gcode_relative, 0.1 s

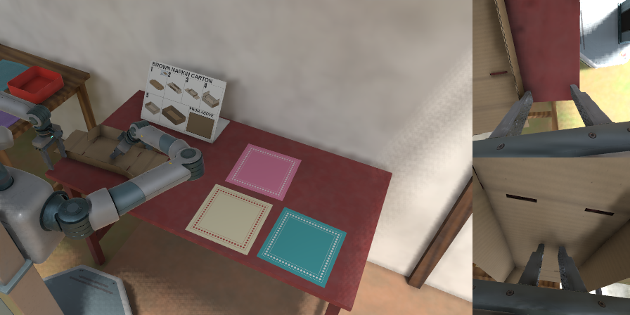R 578 -11 820, 0 64 -77, -100 -1 0, 28. L 431 191 835, 0 0 -100, -100 2 0, 76. Base. Camera -519 -985 2158, 67 23 -70, 34 -94 2

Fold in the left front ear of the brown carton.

T2 G91 G1 X9.3 Y-2.4 Z0.2 A0.0 B0.0 C0.0 S76.1
